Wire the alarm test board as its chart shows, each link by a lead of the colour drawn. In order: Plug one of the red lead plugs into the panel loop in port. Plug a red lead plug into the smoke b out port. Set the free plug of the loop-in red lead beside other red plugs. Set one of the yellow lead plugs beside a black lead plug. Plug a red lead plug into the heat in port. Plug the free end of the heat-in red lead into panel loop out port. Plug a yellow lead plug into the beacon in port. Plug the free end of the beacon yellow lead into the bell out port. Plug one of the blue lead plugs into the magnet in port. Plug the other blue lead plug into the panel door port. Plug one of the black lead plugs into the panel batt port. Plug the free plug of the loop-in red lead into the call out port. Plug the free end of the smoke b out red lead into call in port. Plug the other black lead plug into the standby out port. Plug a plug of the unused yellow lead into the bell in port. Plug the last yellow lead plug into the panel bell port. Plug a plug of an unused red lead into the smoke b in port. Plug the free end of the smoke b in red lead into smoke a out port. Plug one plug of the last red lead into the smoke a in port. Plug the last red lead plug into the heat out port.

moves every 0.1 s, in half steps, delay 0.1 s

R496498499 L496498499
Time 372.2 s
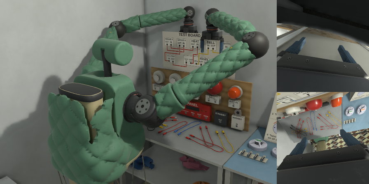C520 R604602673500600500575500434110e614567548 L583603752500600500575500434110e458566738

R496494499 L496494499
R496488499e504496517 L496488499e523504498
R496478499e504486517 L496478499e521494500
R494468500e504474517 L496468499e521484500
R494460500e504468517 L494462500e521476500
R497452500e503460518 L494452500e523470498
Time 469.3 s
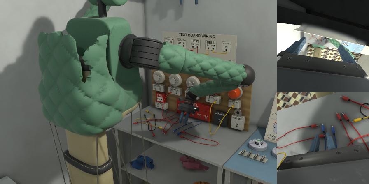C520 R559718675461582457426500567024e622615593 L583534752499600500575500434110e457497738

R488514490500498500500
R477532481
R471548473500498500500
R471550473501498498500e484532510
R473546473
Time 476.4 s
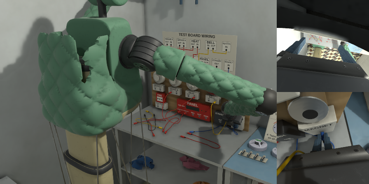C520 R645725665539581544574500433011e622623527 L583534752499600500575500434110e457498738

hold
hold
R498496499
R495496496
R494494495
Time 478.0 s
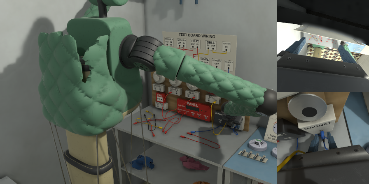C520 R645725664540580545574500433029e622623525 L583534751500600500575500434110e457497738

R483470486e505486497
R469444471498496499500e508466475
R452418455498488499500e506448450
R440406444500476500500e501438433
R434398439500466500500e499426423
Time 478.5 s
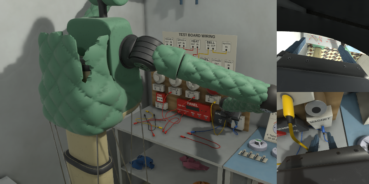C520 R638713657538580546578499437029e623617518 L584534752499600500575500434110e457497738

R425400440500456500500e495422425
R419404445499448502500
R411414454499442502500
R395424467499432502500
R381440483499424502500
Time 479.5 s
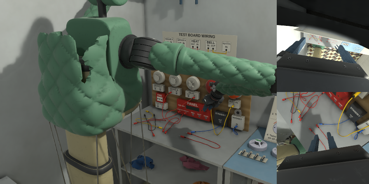C520 R588682644476581553590499543029e622591497 L583534752499600500575500434110e457498738

R426530545499422502500
R449552554499420502500
R487570559498426499500
R518584565498436499500e518558643
R541590563501446498500e509556633
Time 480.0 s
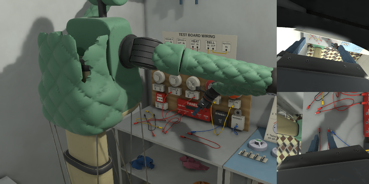C520 R577697659447582522539500592029e630604532 L584534752499600500575500434110e457497738

R549592557501452498500
R541582542500464497500
R523566525500478497500
R508544509
R502522501501498498500
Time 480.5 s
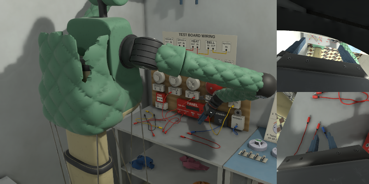C520 R586716669443582507513500599029e629614550 L584534752499600500575500434110e457497738

R498508499
R500502500
hold
hold
hold
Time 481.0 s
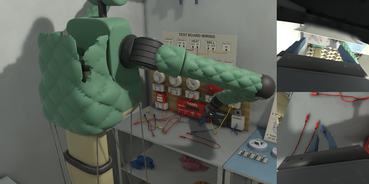C520 R586719669443582508513499599029e628616552 L583534752500600500575500434110e457497738

hold
hold
R484512500e497510526
R472530502
R461546506
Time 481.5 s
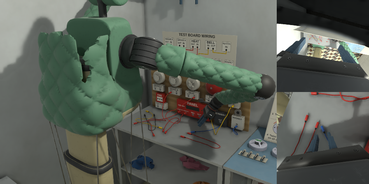C520 R584720669443582508513500599029e628616552 L583534752500600500575500434110e457497738

R458552507498500499500
R464544506
R473532504
R483516501500500500500
R490508499
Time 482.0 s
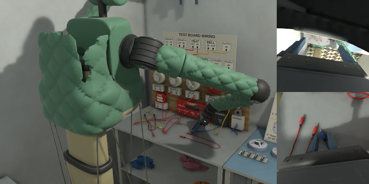C520 R577732671443582507513500599029e625623557 L584534752499600500575500434110e457497738

hold
R497498497
R497498497500500500472
hold
hold
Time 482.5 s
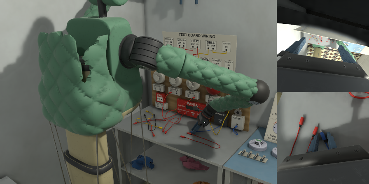C520 R576733670443582507513500599029e625624558 L583534752500600500575500434110e457497738

R497496500
R497496500
hold
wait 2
R494472498e505490507
R491446492500502500500e511474496
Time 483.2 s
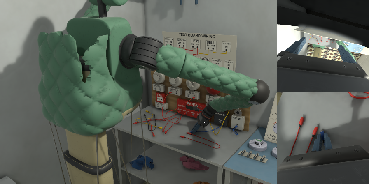C520 R576732670443582507513500599011e625624558 L583534752499600500575500434110e457497738

R477418478500506500500
R460402464500512500500
R446396452500516500500
R445396451500522500500e510454438
R451404462499538502500e506458437
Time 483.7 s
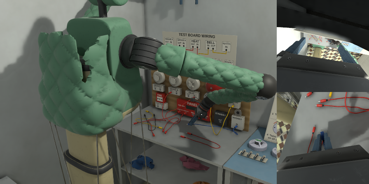C520 R569713664444582512520500598011e629613546 L583534752499600500575500434110e457497738

R464412480499554502500e503460440
R486444507502566501500
R508472528502572501500
R525494539502574501500
R529506543502570501500
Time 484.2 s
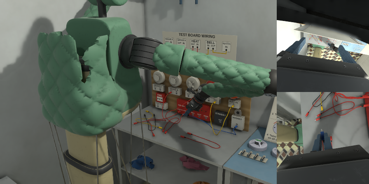C520 R564696661456582536564500577011e629605531 L583534752500600500575500434110e457497738

R535516545502570501500
R538522545501572498500
R544528547501574498500
R547534547501576498500
R551542548501578498500e469592537
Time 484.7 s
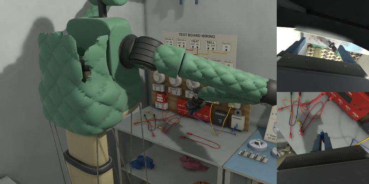C520 R573700673485581556597500525011e626617530 L583534752499600500575500434110e457497738

R553546549501578498500
R557548550503578497500
R555548546500576497500
R560556550500570497500e459584580
R563564558500560497500e461572590
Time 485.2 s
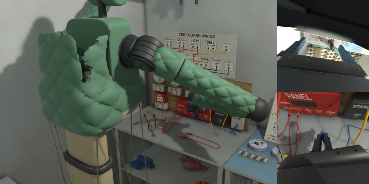C520 R588712685523581554591501459011e616639540 L583534752499600500575500434110e457498738

R556556555500540497500
R538542539498520499500
R522524521
R511512509
hold
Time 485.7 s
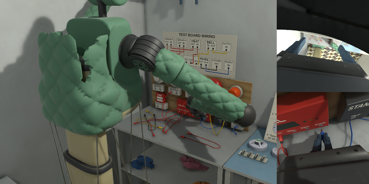C520 R600724697539581544575500434011e610650553 L584534752499600500575500434110e457497738

hold
hold
hold
hold
hold
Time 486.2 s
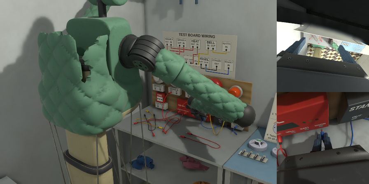C520 R600725697539581544575500434011e610651554 L583534752500600500575500434110e457497738

R503498505501502498500
R508498512
R511498515
R510496513
R509496511
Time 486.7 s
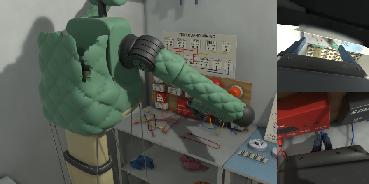C520 R602725700540580544574500433011e609651556 L583534752499600500575500434110e457497738

R508496512
R513496516
R516496518e502496528
R514496517
hold
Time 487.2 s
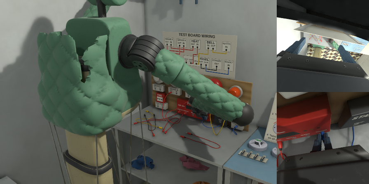C520 R604725701539581544575500433011e610651558 L583534751500600500575500434110e458497738

R508496509
R505496507
R503496505
hold
hold
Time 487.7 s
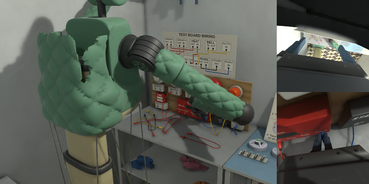C520 R604725701539581544575500433011e610650558 L584534752499600500575500434110e458498738

hold
R499496502
R496496499
R495496496
hold
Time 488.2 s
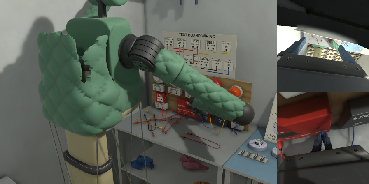C520 R604725701540580544574500433011e610651557 L584534752499600500575500434110e457497738

hold
hold
R494496498500500500513
hold
hold
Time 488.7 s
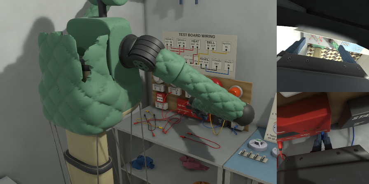C520 R604725701540580545575500433011e610651557 L583534752500600500575500434110e457497738

hold
R492486494
R483466483
R471438473500498500500
R460412461500496500500e521470475
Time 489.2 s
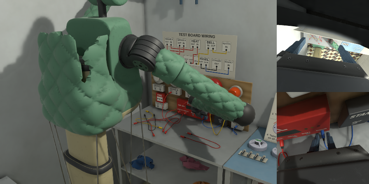C520 R602722699540580545575500433024e610650555 L584534752499600500575500434110e457497738

R452394457500490500500e527458473
R451384459499486502500e530452473
R442388472499482502500e524458487
R427394488498480499500e520466507
R408414507498478499500
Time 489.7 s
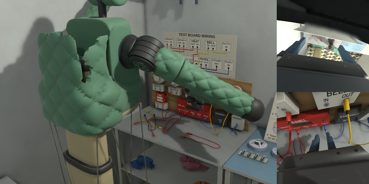C520 R589694689534580549582500442024e618638547 L583534751500600500575500434110e457497738

R390436528499478502500
R382458544499480502500e490520583
R377476553497482500500e483528598
R377486559498482499500e474532606
R378494562500484500500e467534605
